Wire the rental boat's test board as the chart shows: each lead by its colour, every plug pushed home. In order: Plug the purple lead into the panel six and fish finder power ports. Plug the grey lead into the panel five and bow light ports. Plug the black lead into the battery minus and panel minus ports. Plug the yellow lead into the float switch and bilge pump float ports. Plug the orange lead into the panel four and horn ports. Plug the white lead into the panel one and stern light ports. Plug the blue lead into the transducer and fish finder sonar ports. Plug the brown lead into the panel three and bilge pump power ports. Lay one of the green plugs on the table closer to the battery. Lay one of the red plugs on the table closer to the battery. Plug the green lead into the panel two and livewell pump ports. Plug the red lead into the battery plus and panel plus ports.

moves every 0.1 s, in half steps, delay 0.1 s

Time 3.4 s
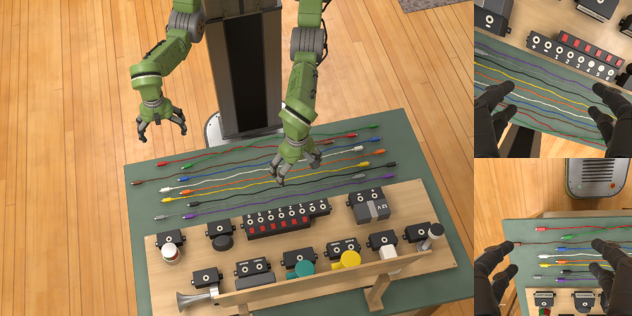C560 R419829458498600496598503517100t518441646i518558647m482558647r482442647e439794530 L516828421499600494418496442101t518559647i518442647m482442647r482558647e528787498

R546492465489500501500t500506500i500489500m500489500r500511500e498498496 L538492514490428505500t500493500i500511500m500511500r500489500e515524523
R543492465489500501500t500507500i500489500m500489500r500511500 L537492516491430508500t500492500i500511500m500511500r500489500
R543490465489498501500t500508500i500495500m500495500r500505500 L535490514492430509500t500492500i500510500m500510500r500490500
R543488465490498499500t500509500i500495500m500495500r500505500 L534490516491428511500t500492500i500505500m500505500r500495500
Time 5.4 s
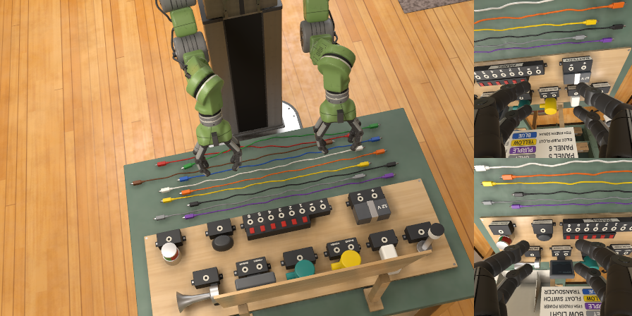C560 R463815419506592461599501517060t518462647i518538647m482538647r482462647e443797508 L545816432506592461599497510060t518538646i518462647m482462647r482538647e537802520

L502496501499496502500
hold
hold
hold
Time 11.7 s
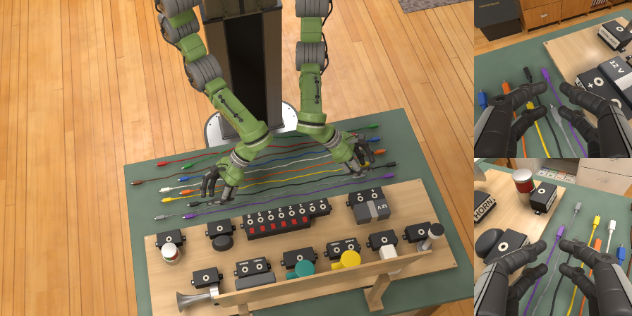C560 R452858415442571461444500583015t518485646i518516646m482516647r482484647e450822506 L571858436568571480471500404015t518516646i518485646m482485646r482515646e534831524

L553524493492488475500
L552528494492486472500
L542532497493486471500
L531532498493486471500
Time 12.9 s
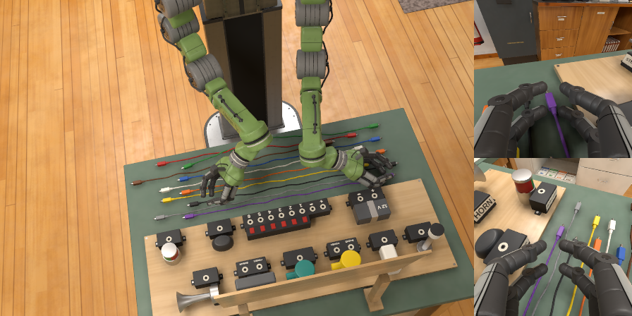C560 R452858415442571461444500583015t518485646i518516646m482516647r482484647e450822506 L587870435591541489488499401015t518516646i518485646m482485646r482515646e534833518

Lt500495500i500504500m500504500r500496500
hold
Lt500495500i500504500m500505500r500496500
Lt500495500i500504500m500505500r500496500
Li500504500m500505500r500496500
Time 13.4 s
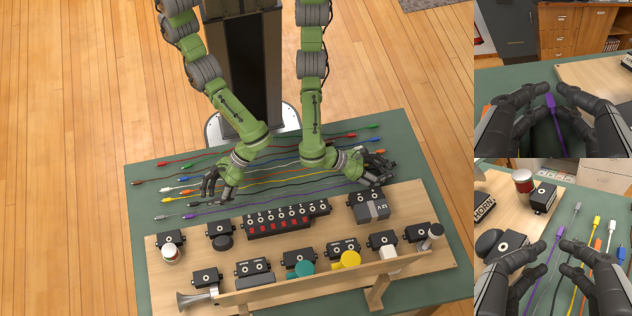C560 R452858415442571461444500583015t518485646i518516646m482516647r482484647e450822506 L587870435591541489488500401006t518511646i518488646m482487647r482512646e534833518

Lt500495500i500505500m500500499r500501500
Lt500495500i500505500m500500499r500501500
Lt500495500i500505500
Lt500494500i500506500
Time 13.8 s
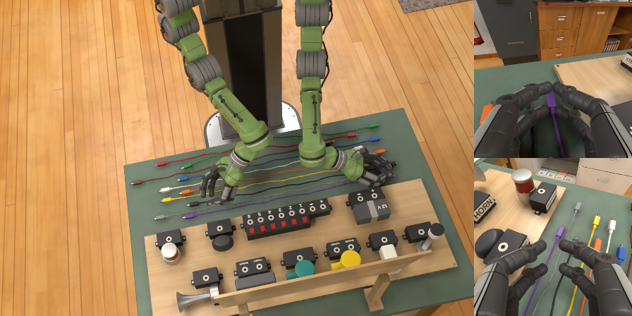C560 R452858415442571461444500583015t518485646i518516646m482516647r482484647e450822506 L587870434591541489488500401000t518506647i518492647m482487647r482512647e534833518

Li500507499
R506498502 L505492504t500494497i500508496m500505498r500495498
R515498505 L513482503t500483490i500525486m500522490r500478490
R527498505 L526464504502506507500t500471481i500540471m500537478r500463477
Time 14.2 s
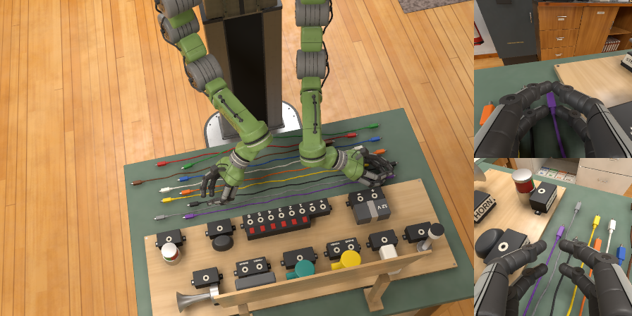C560 R452858415442571461444500583015t518485646i518516646m482516647r482484647e450822506 L587869435591541489488500401000t518504648i518492649m482488646r482511647e534833518

R539498507 L536450507503514515500t500470480i500542469m500535477r500464476
R546496508 L542442509503516521500t500470479i500543468m500536475r500463474
R546496511500502500500 L542442509504518520500t500470479i500544467m500537474r500462472
R539498507 L535450506504516517500t500476484i500537475m500531481r500468479
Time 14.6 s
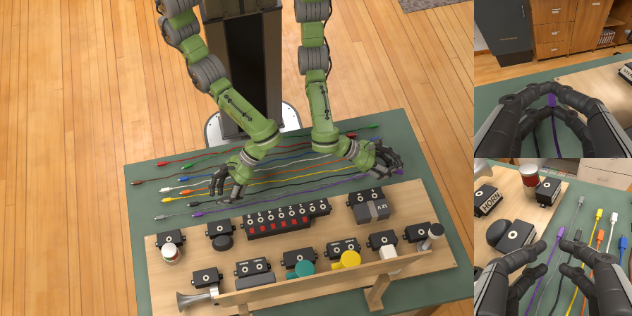C560 R460858416441571461444500583015t518485646i518516646m482516647r482484647e453821504 L594860435585550483480500402000t518502647i518493648m482492645r482507646e536833524

R527500505 L525462505502512513500t500482489i500529483m500522488r500476486
R514500502 L513478503501506508500t500489493i500519490m500513493r500485492
R504498501 L503492503500502503500t500497497i500508496m500504498r500495498
Lt500498498i500506497m500502499r500497499
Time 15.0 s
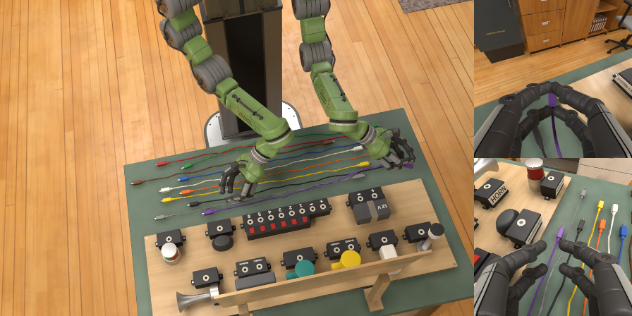C560 R466858417441571461445500583015t518485646i518516646m482516647r482484647e456819502 L600853436577559476471499404000t518503647i518493648m482492646r482507646e538832526

hold
Lt500497498i500505497
hold
hold
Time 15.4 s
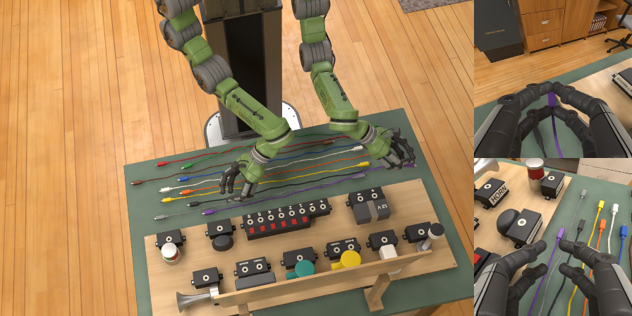C560 R466858417441571461445500583015t518485646i518516646m482516647r482484647e456819502 L600852436577559476471499404000t518505647i518493647m482492646r482507646e538832526

Lt500497498i500505498
R493500499497500500500
R474506494493498505500
R454514487489496507500
R442520482485496508500 L499498502
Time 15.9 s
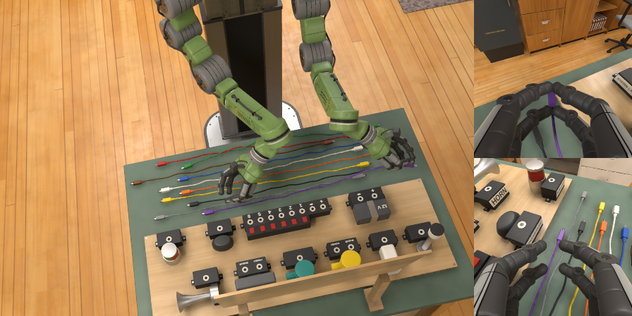C560 R464858416440569459444501583015t518485646i518516646m482516647r482484647e455820503 L600852436577559476471499404000t518505646i518493647m482492646r482507646e538832526

R440524481482494511500
R446530486478494513500
R458530491477494515500 Li500504498
R474524496481494513500 Lt500498498
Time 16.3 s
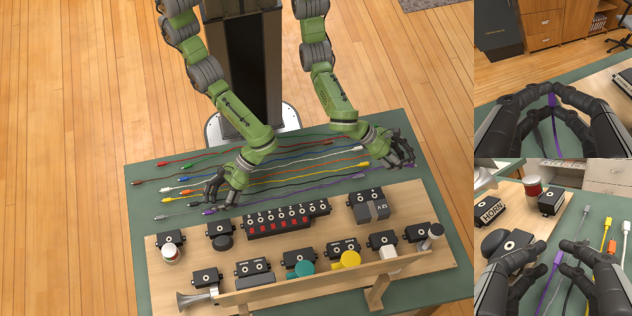C560 R452863411437559449441507581015t518485646i518516646m482516647r482484647e450826508 L600852436577559476471499404000t518505646i518493647m482492646r482507646e538832526

R487518500488494508500
R496514502
R497512503497502503500 Lt500497499
R500506503501512508500
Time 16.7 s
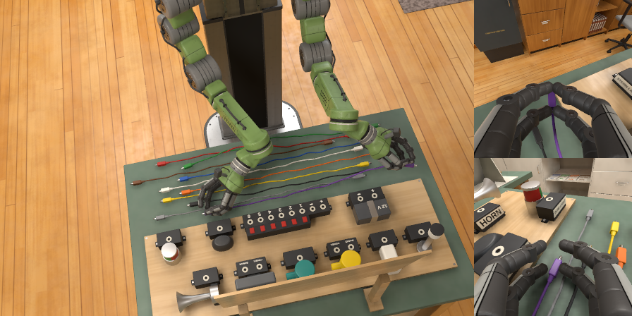C560 R448867410435550442438510578015t518485646i518516646m482516647r482484647e447829511 L600852436577559476471499404000t518506645i518493646m482492646r482507646e538832526

R503502503505520512500
R506502502507524514500
R507502501508522515500
R513502503513518519500
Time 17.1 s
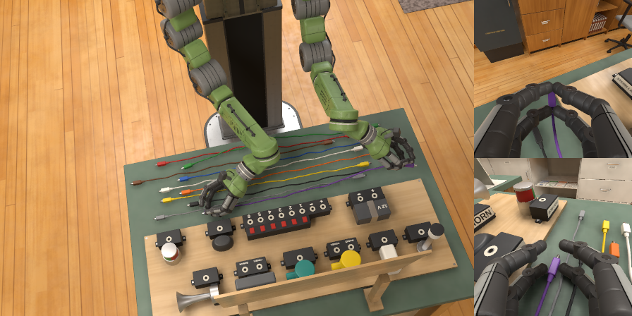C560 R449869411425546452448503585015t518485646i518516646m482516647r482484647e453827504 L600852436577559476471499404000t518505645i518493646m482492646r482507646e538832526

R517502504516514519500
R516500503514510512500
R511500499509506505500 Lt500498499
R506500500
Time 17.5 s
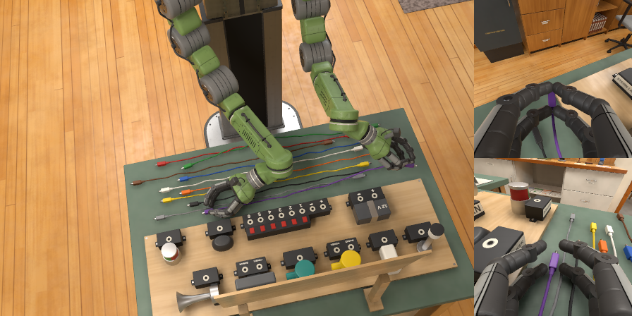C560 R452869412415539465458489590015t518485646i518516646m482516647r482484647e461822494 L600853436577559476471499404000t518505645i518493646m482492646r482507646e538832526

hold
R499498502501500498500
hold
hold
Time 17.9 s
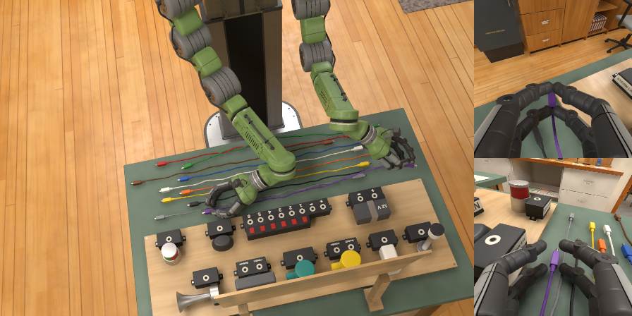C560 R452869411414540467459487590015t518485646i518516646m482516647r482484647e463821492 L600852436577559476471499404000t518506645i518493646m482492646r482507646e538832526

Rt500503500i500497500m500496500r500504500
Rt500505500i500496500m500495500r500505500
R499498502i500496500m500495500r500505500
Rt500505500i500495500m500494500r500505500
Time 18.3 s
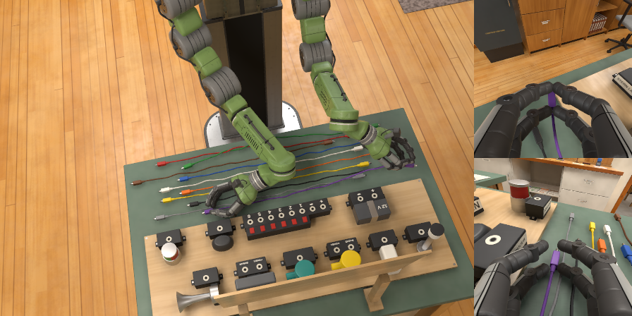C560 R452869411415540467459487590009t518488646i518513646m482513647r482488647e463821492 L600852436577559476471499404000t518506645i518493646m482492646r482507646e538832526

Rt500505500i500495500m500494500r500506500 Li500503499
Ri500495500m500494499
Rt500505500i500495500m500499499r500500499
Rt500505500i500495500
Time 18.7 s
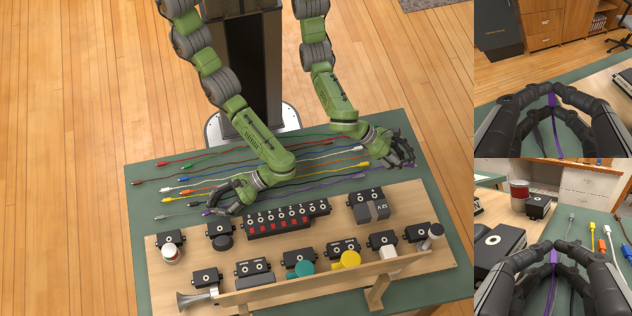C560 R452869411415540467459487590000t518493647i518508647m482509648r482491648e463821492 L600852436577559476471499404000t518506645i518493646m482492646r482507646e538832526

Rt500505500i500495500
Rt500506499i500493499
R499496502t500503498i500495498m500498499r500502499
R502488501t500513493i500481490m500483492r500517493
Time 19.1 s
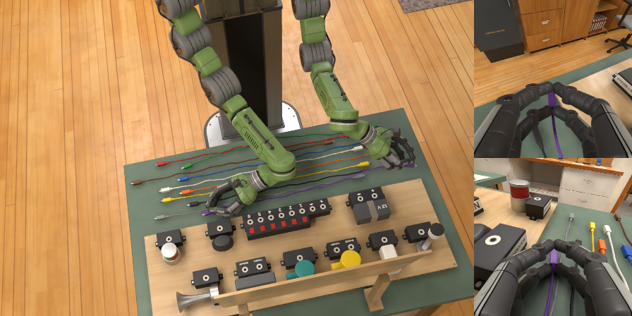C560 R452869411415540467459487590000t518495648i518508648m482510647r482490647e463821492 L600852436577559476471499404000t518506645i518493646m482492646r482507646e538832526

R505478504500498497500t500525484i500465476m500467480r500533480
R509464505499494489500t500535475i500453460m500457466r500543467
R510450506498488480500t500535474i500453459m500458465r500541466
R509442508500484476500t500531475i500454460m500460466r500540467
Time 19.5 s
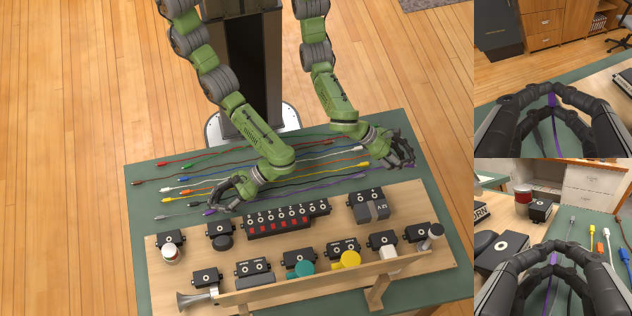C560 R454863411418545464455489589000t518497646i518506647m482504644r482495645e461821494 L600853436577559476471499404000t518506645i518493646m482492646r482507646e538832526

R508444506500484476500t500525481i500460469m500467475r500533475
R506452505497488479500t500519486i500468478m500475483r500525483
R505466504497490485500t500512492i500477486m500484490r500516490
R502484501t500506496i500487493m500493496r500507496
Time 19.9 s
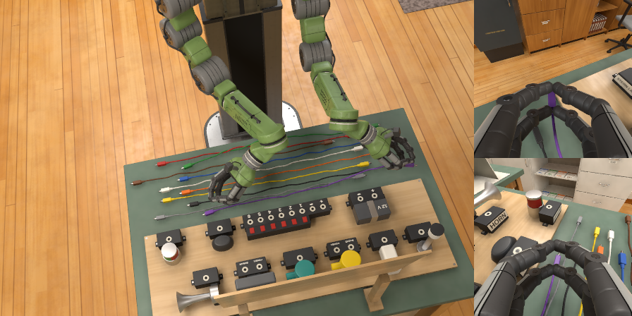C560 R457853412432557455444499583000t518496645i518506647m482504644r482495644e455821503 L600852436577559476471499404000t518506645i518493646m482492646r482507646e538832526

R500496500t500500499i500497498m500503500r500497500
Rt500500499i500498499
hold
R502496504t500501499i500498499m500501500
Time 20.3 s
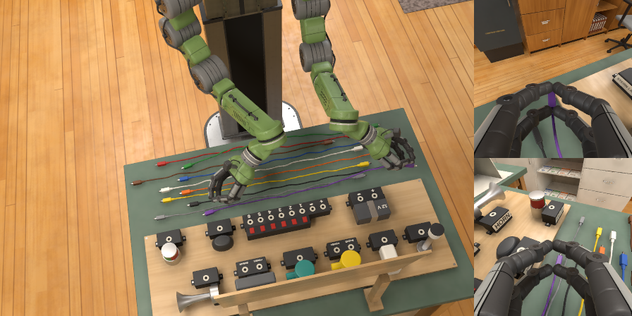C560 R457852412433558454443500582000t518493646i518506646m482507644r482492644e454821504 L600853436577559476471499404000t518506645i518493646m482492646r482507646e538832526

R511488512503500497500t500497500i500503500m500503501r500497501
R522488521505498491500t500490501i500510501m500508502r500493502
R535510530511496483500t500488501i500513501m500510502r500491502
R539530531514494480500
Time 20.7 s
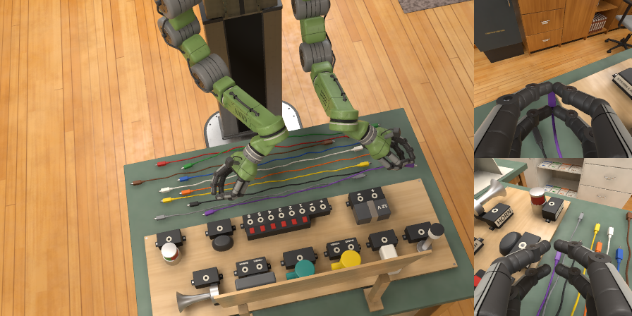C560 R460851415436563455442500582008t518487646i518511647m482512646r482488646e454820504 L600852436577559476471499404000t518506645i518493646m482492646r482507646e538832526

R531534522510496488500t500497500i500505500m500504501r500497501
R519526511505498494500i500501500m500501500
R509514505t500501500i500499500 Li500504498
Rt500502500i500498500m500499500r500501500
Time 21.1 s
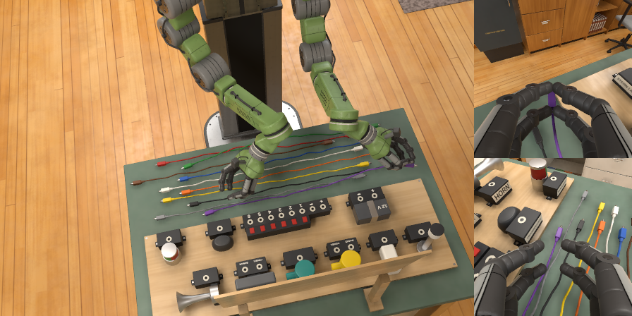C560 R467857419443570458440500580021t518482646i518519647m482517647r482483647e454821505 L600852436577559476471499404000t518506645i518493646m482492646r482507646e538832526

hold
Lt500497499i500504499
R493500499
R472506489495498503500
R453514481488494505500t500501500
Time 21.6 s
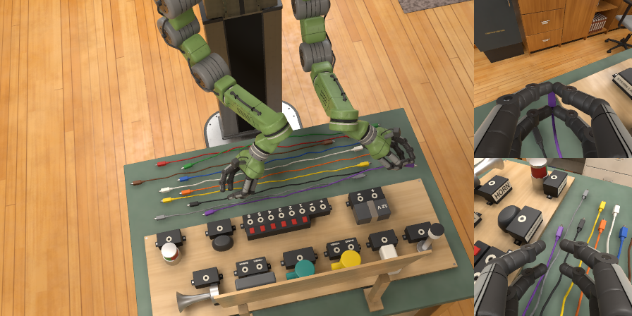C560 R466858419443570458440500580018t518483646i518517647m482516647r482484647e454821506 L600852436577559476471499404000t518506646i518493646m482492646r482507646e538832526

R441520476484492507500i500499499m500499500r500501500
R441524476482490508500
R446528480478488510500
R455530485477488512500
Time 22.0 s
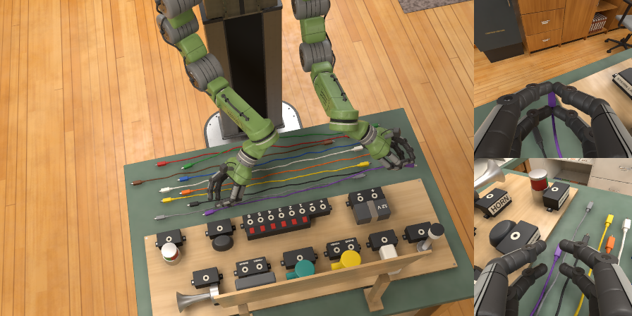C560 R455862413442563448436505577016t518484646i518516646m482516647r482484647e449826510 L600852436577559476471499404000t518506646i518493647m482492646r482507646e538832526

R472526492481490510500
R487518497486492507500
R494512500492496503500
R497510503497502503500 Li500503498
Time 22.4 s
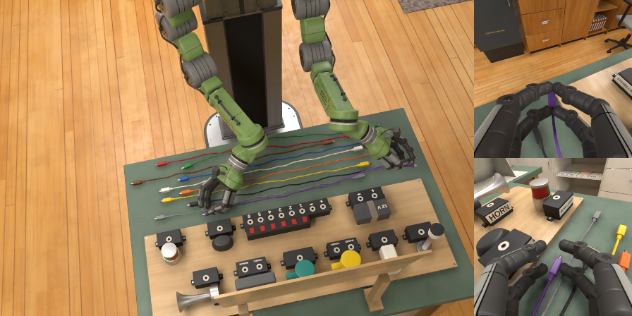C560 R449867410443551436430510571016t518484646i518516646m482515647r482485647e444830516 L600852436577559476471499404000t518506646i518493647m482492646r482507646e538832526

R502506504501510508500
R505504504504520514500
R503502503505524515500
R506500502507522516500 Lt500498499
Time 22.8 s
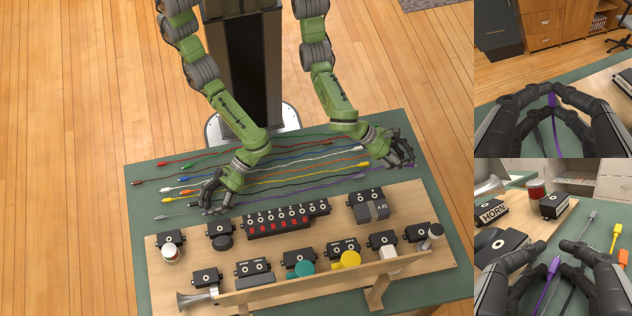C560 R449869411435548441435506576016t518484646i518516646m482515647r482484647e447830512 L600852436577559476471499404000t518505646i518492646m482492646r482507646e538832526

R512502505512518520500 Li500504499
R516502506514514520500
R517502501512510513500
R513500500509506505500
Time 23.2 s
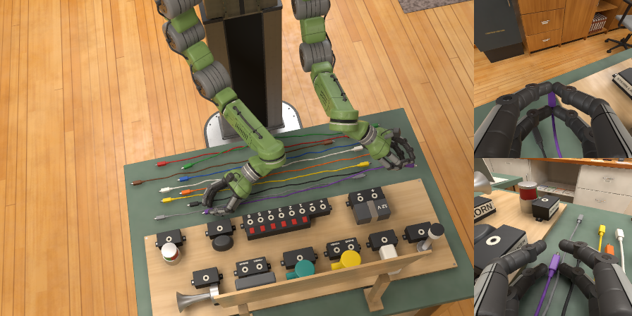C560 R451869412421541454446491584016t518484646i518516646m482515647r482484647e456827502 L600852436577559476471499404000t518505646i518492646m482492646r482507646e538832526

R507498501
hold
R499500502500500500500
hold
